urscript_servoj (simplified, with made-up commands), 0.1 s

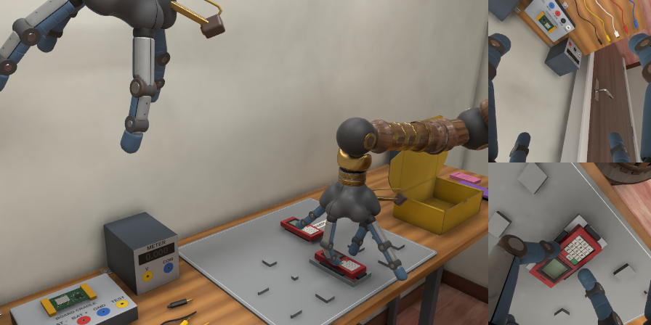R joints 52 49 -102 117 48 -99 -6, 518 -115 55, 0 0 -100, 31 95 0, 42, tips 0 -31 179, 146 0 158, 0 31 179, -144 0 160. L joints -43 106 81 117 -82 -76 -87, 705 408 502, 48 14 -87, -87 19 -45, 195, tips 0 110 179, 110 0 179, 0 -110 179, -110 0 179. Torso joints 469. Camera 229 787 606, 50 -80 -34, -85 -53 1
right: servoj([0.9076, 0.8590, -1.7815, 2.0422, 0.8412, -1.7244, -0.0990])
right: rq_move(200)
right: set_thumb([0.000, -0.031, 0.179])
right: set_index([0.146, 0.000, 0.158])
right: set_middle([0.000, 0.031, 0.179])
right: set_ring([-0.144, 0.000, 0.160])
left: servoj([-0.7460, 1.8561, 1.4143, 2.0376, -1.4368, -1.3189, -1.5254])
left: rq_move(0)
left: set_thumb([0.000, 0.110, 0.179])
left: set_index([0.110, 0.000, 0.179])
left: set_middle([0.000, -0.110, 0.179])
left: set_ring([-0.110, 0.000, 0.179])
set_torso([0.469])

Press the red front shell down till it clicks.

right: servoj([0.9096, 0.8558, -1.7879, 2.0344, 0.8361, -1.7166, -0.1033])
right: rq_move(201)
right: set_thumb([0.000, -0.030, 0.179])
right: set_ring([-0.147, 0.000, 0.157])
